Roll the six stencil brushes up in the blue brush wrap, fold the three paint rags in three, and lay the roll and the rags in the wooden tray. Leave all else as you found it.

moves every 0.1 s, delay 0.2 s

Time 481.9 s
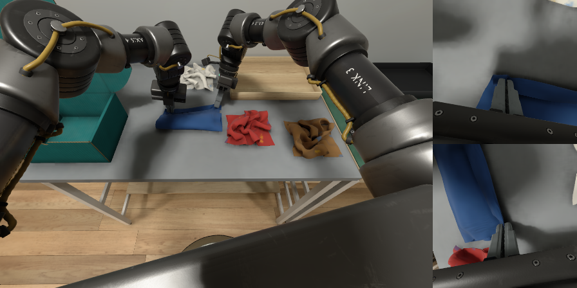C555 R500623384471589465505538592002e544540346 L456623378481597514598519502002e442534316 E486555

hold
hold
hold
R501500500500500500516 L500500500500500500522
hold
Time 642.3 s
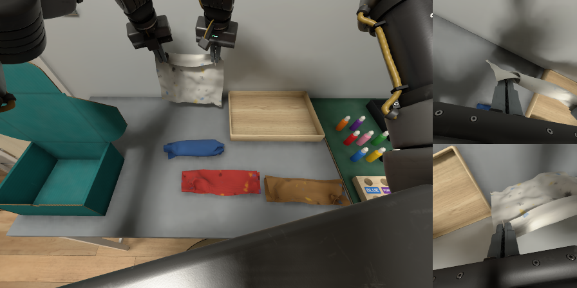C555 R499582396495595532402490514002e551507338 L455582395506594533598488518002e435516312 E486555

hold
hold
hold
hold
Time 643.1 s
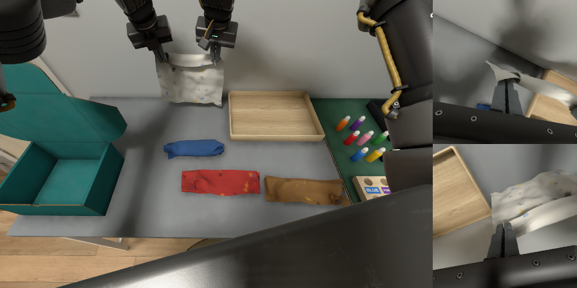C555 R499582396495595532402490514002e551507338 L455582395506594533598488518002e435516312 E486555

hold
hold
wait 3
R500500492498500500500 L500500492497498500500
R500499483496500501500 L500499484493497499500
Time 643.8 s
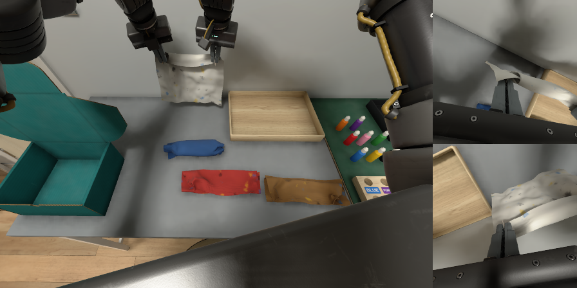C555 R499582396495595532402490514002e551507338 L455582395506594533598488518002e435516312 E486555

R500498474494500501500 L501498474489496499500
R501498468492500501500 L501498468486495498500
R501498464491500501500 L501498463484495498500
R500498462490500501500e508489495 L500498462482494498500e510490495
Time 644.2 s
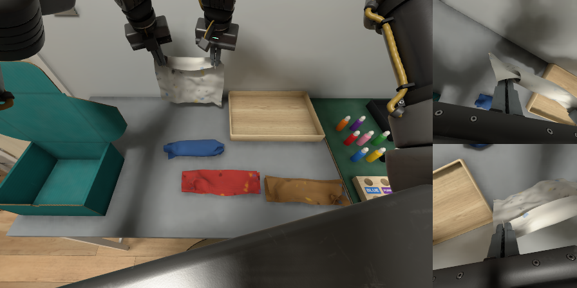C555 R499582387494597525402490515002e554505337 L456581387506598521596489524002e436514311 E486555

R500498463490500500500e506486492 L501498462482494499500e509487494
R500498463490500500500e506489494 L500498462483494500500e508488494
R500498465491500501500 L500498464485495500500e506491496
R500498470492500501500 L500499469486495500500e505492496
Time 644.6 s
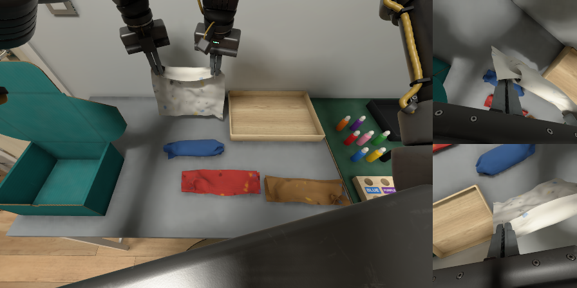C555 R499581372493599512402491516002e558501335 L456580372506600498594495534002e439509309 E486555

R500499475493500501500 L500499474488496500500e505493497
R500499479494500500500 L500500478489497500500e504494497
R500499483495500500500 L500499483492497500500e503495497
R500499487 L500499487494498500500e502496498
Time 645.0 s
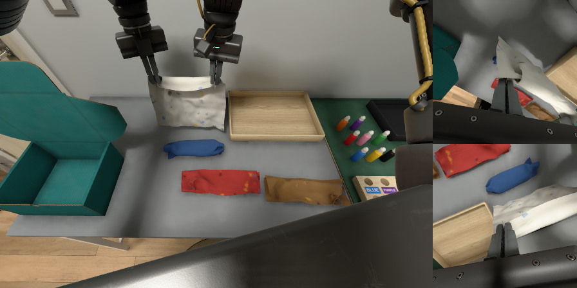C555 R499580361492600503402491517002e560500335 L456580361507598481592501539002e440507307 E486555

R500500492498500500500 L500500492e501498499
Le500499500
hold
hold
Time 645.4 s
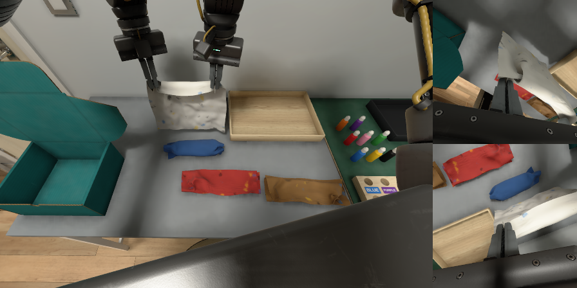C555 R499580357492600500402492517002e561500335 L456580357507597476591503541002e440505307 E486555

L500500500
hold
hold
R500499499
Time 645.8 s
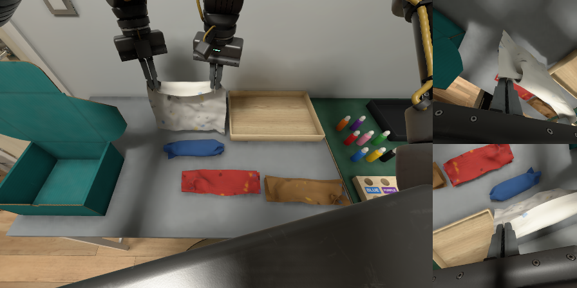C555 R499580357492600500402492517002e561500335 L456580357507597476591503541002e440506307 E486555

hold
hold
hold
hold
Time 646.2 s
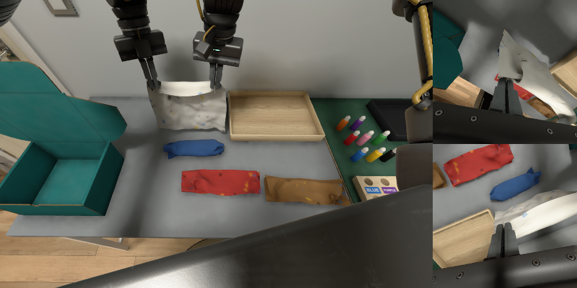C555 R499580357492600500402492517002e561500335 L456580357507597476591503541002e440505307 E486555

hold
hold
hold
hold
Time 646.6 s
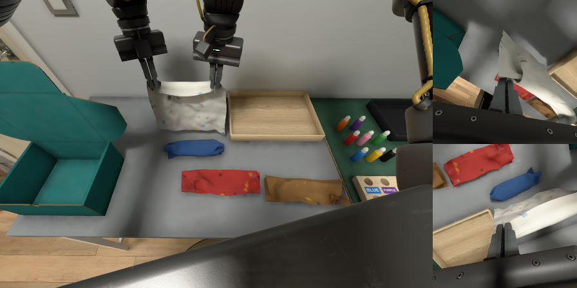C555 R499580357492600500402492517002e561500335 L456580357507597476591503541002e440505307 E486555

hold
hold
R502500500 L498500500500501500500
R503500500 L497500500500503499500
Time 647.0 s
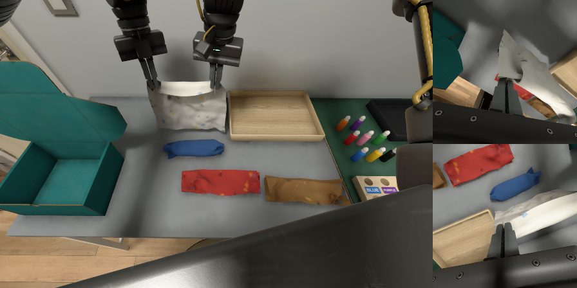C555 R499580357492600500402492517002e561500335 L456580357507597476591503541002e440505307 E486555

R504500500 L496500499500505499500
R504500500 L496499499500505499500
hold
hold
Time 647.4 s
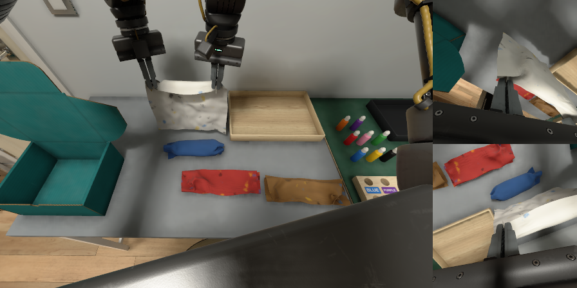C555 R500580357492600500402492517002e563500335 L454580357507597476593502536002e440505307 E486555

hold
hold
hold
hold
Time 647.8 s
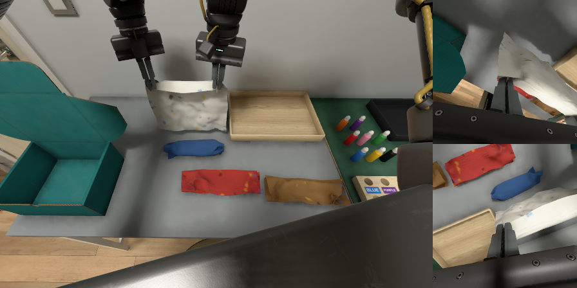C555 R500580357492600500402492517002e563500335 L454580357507597476594502535002e439505307 E486555

L500500500
hold
hold
hold
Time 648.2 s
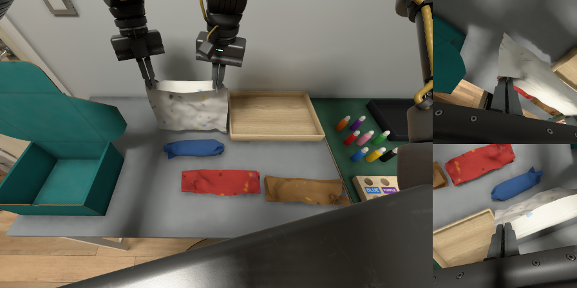C555 R500580357492600500402492517002e563500335 L454580357507597476594502535002e439505307 E486555

hold
hold
hold
hold
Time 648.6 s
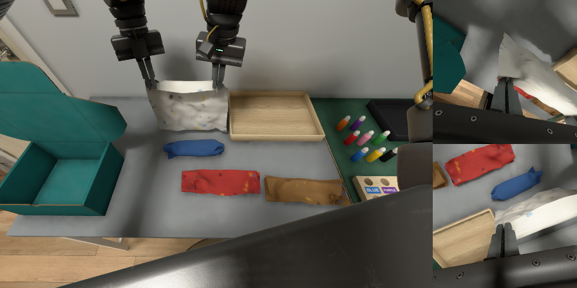C555 R500580357492600500402492517002e563500335 L454580357507597476594502535002e440505307 E486555

hold
hold
hold
R500500507502501500500 L500501507504501500500
R500500515504501500500 L500502515507503500500
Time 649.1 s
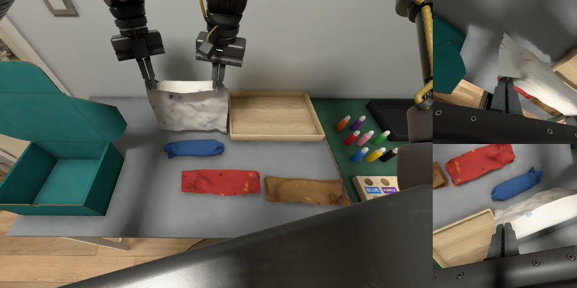C555 R500580357492600500402492517002e563500335 L454580357507597476594502535002e440505307 E486555

R500501523507500499500 L500503523511504500500
R499502528508500499500 L500503528513504500500
R499503531509500499500 L499504532515504499500
R499502533510500499500 L499504534516504500500
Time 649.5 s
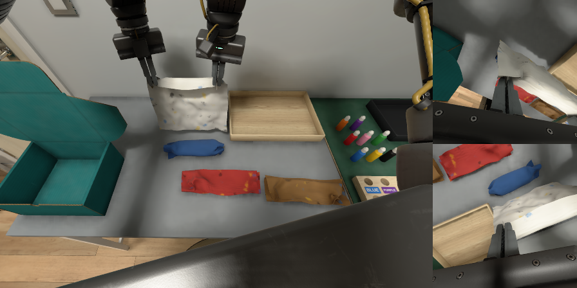C555 R500580364493600506402492517002e561500335 L454581364506599486595498531002e437506307 E486555

R499502534510500499500 L500504535517504500500
R499502535509500499500 L501504535517503501500
R500502534509500499500 L500504534516501501500
R500502532508500500500 L500503532515500501500
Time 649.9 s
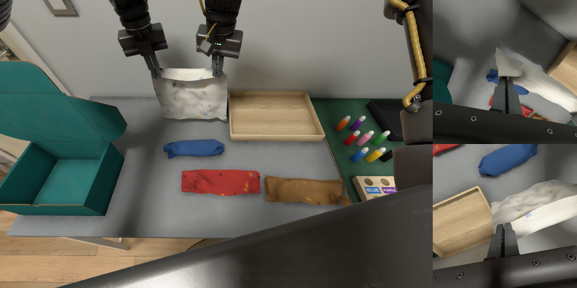C555 R500581377494598519402491516002e557502336 L454583377507600507597492525002e434508308 E486555

R500502528507501500500 L500503528513500501500
R499501523506501500500 L500503523511500501500
R499500518505500499500 L500502518508500500500
R500501513504500499500e495500499 L499502513506500500500e496508503
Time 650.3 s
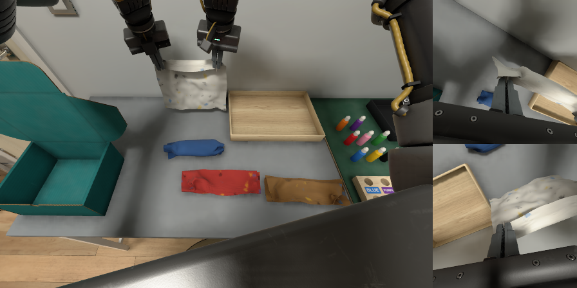C555 R500582390495596528402490515002e553504337 L455584389505597525597489522002e433511310 E486555

R500506503501500500500 L499507503e493508503
R500510493499500500500 L500513493499500500500e491506502
R501514484496500500500 L501517484496500500500e490502500
R501514479495500500500 L501518479495500500500
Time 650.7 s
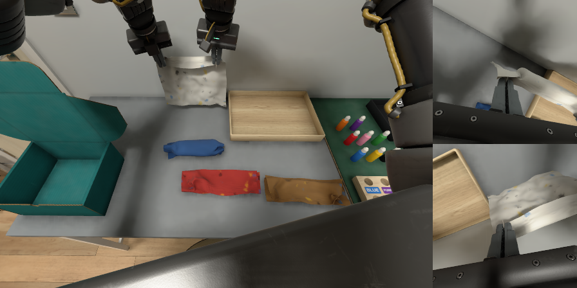C555 R500584393495595531402490515002e553505337 L454586393505595532597488522002e430514311 E486555

R501513476494501499500 L500516474494500501500
R500511474493501499500 L500513472493500501500
R500510473492500500500 L500511471492500502500
R500511473492500500500 L500510471492500503500
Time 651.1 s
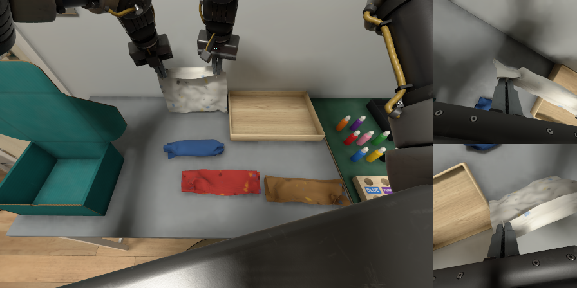C555 R500589385496597525402492516002e554507338 L455593385504597525597490523002e425513310 E486555

R501512473492500501500 L501511472492499503500
R501514473493500501500 L501512473492499503500
R501516475494500502500 L500514475493499504500
R500518476494500502500 L500515476494500504500
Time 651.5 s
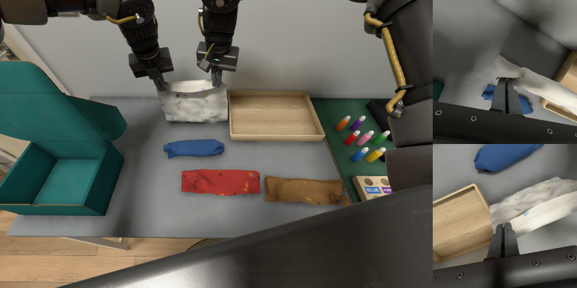C555 R500594374495599514402493517002e557509339 L455597373500599515597496524002e424513310 E486555

R500520477494500502500 L500517478495500504500
R500522478495500502500e508511505 L500518479495500504500
R500522479496500502500 L500520480496500504500
R501523480497500502500 L500521480497500504500
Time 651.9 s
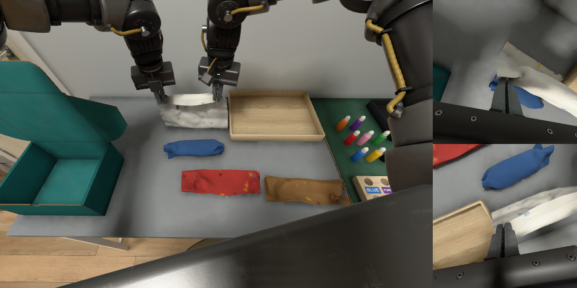C555 R500601365493600507402492517002e561514341 L455604364495600507597503525002e424514310 E486555

R500522480497500502500 L500521481497500503500
R500522481498500502500 L500520483497500502500
R500520484498500502500 L500518485498500502500
R500518486498500501500 L500516487498500502500
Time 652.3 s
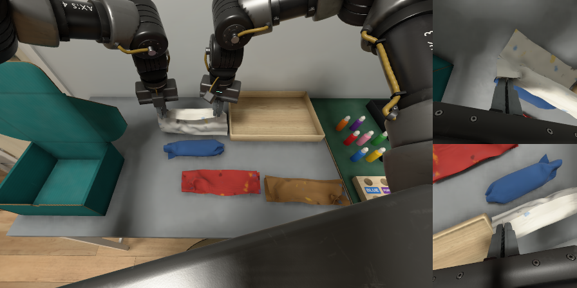C555 R500611357490599502402490517002e563520343 L454612356490599503597509524002e424518312 E486555

R500513489498500501500 L500512489
R501510491 L500509492499500501500
L500504496
R500502498 L500502498
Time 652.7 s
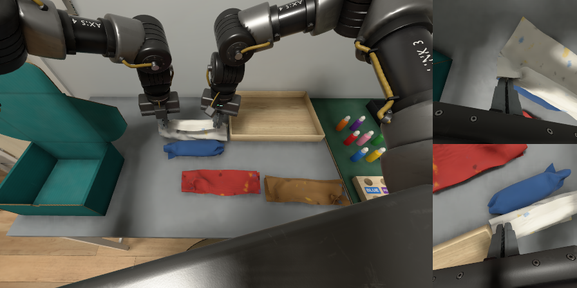C555 R500617351488599500402489517002e564525344 L454618352488599500596511524002e423521312 E486555

hold
hold
R500499500
hold
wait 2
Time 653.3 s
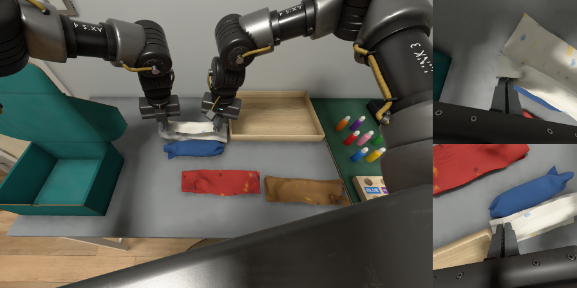C555 R500618351488599500402488517002e564525345 L455619351488599500596512524002e423521313 E486555

hold
R500499508 L500499506
R500498515499500499500 L500499513499500499500
R500498521 L500499519499500498500
R500498523499500499500 L500499522499500497500
R500498524500500499500 L500499523500500497500
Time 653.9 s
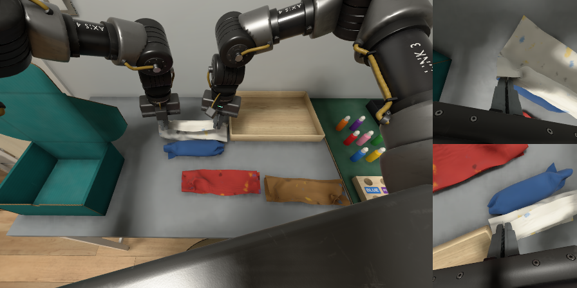C555 R500618355489599499402489517002e563525345 L454619354489599499596511524002e425523313 E486555

R500499524500500498500 L499499523500500497500
R500500524500500498500e485498499 L500500522500500497500
R500501525500500498500 L500502522501500496500
R499502525501500498500 L500503522501500496500
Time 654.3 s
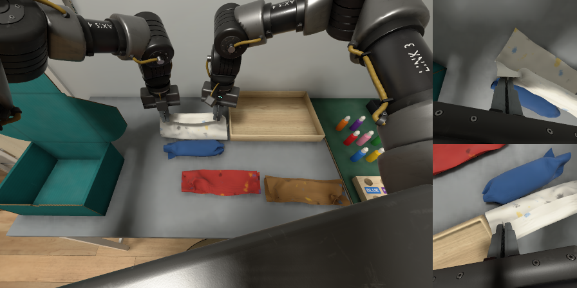C555 R500617364491600498402491517002e559525345 L454619363493600498597507524002e430526314 E486555

R499503524501500498500 L499504523501500496500
R500505524502500497500 L500505522502500496500
R500507524503500498500 L500507521503500497500
R500509523503500498500 L499509521503500498500
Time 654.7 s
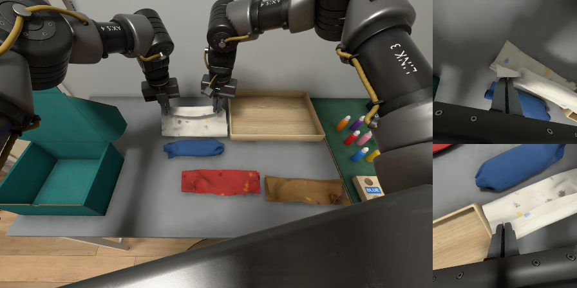C555 R500618374494600499402494517002e553526344 L455620372499600499597501524002e435531316 E486555

R500510522503500498500 L500511520503500498500
R500511520504500499500 L500511519504500498500
R500512518504501499500 L500511517504500499500
R500510515504501500500 L499510514503500499500
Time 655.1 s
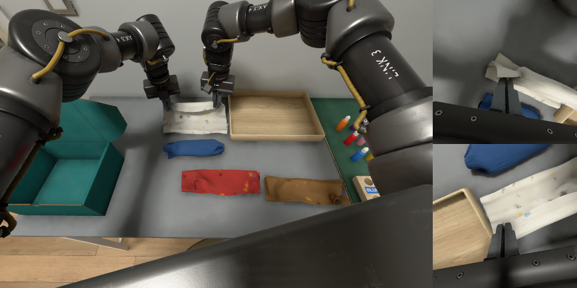C555 R500622383497600502401496517002e547530345 L455623380502600503597497524002e440539316 E486555

R500508512503500500500 L500508510503500500500
R500505506 L500504506
L500501502
hold
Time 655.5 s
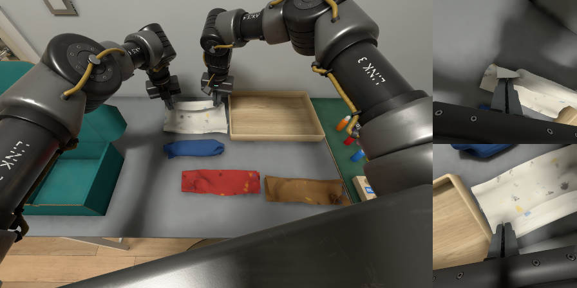C555 R500626389497600507402496517002e545533345 L455627385503600507597495524002e443544316 E486555

R500499500
L500500500
hold
hold
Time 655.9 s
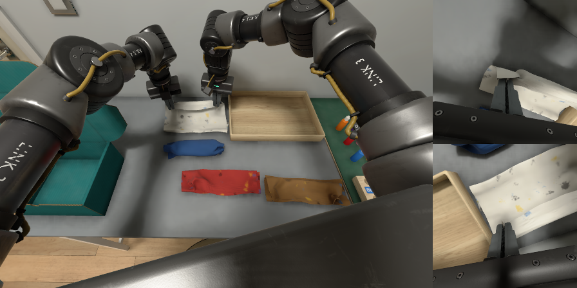C555 R500626389497600507402496517002e545533345 L454627386503600507597495524002e443544317 E486555

hold
hold
R500500499
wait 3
R500495493499500500500 L500495494499500500500
R500489487 L500489489498500500500
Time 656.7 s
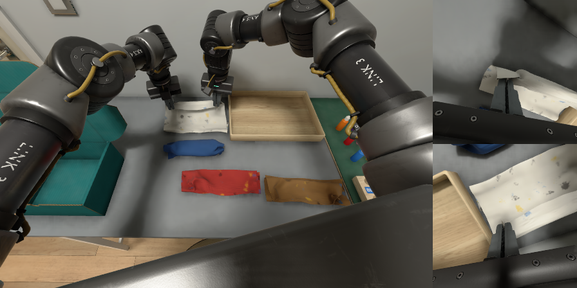C555 R500626389497600507402496517002e545533345 L454627386503600507597495524002e443545317 E486555

R500484482498500500500 L499484484498499500500
R500483479 L500482482498500500500
R500483477498500500500 L500482481498500501500
R500484477497500501500 L500484480497500502500
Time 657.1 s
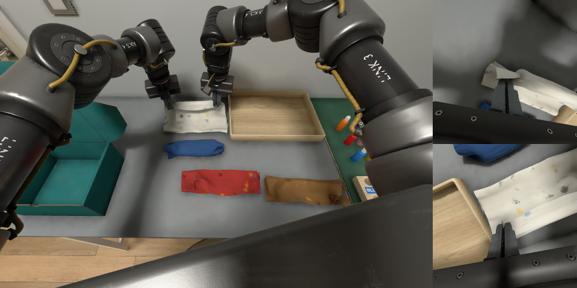C555 R500622384497600505402496517002e548528345 L454623381503600505597496524002e437536316 E486555

R501486476 L500486480497500503500
R501487475498500502500e514487498 L500487480498500503500
R501489474498500502500 L501489478498500503500
R500491474498500502500 L500491478498500504500e489490497
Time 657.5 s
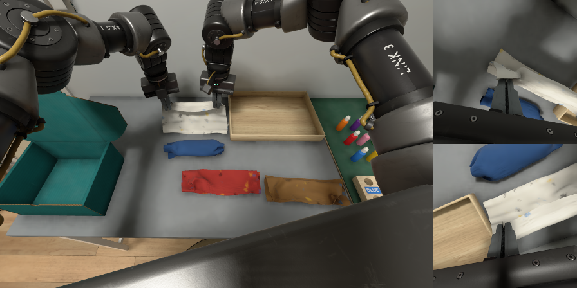C555 R500616374495600502402495517002e554523344 L454617374500600502597499524002e432528315 E486555

R500495473498500503500 L500494477498500504500e490491497
R500498473499500503500 L500498478499500504500e490491497
R501500475499500503500 L500500479499500504500e492492497
R500500478 L500500481499500504500e494496498
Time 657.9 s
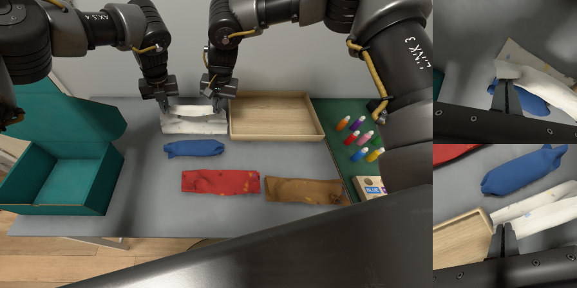C555 R500613364492600500402492517002e561521344 L455614365495600500597505524002e427524314 E486555

R500501482499500502500 L500500485500500503500e496497499
R499501488 L500501490500500502500
R500503498 L500503500
R500505509 L500505509499500499500
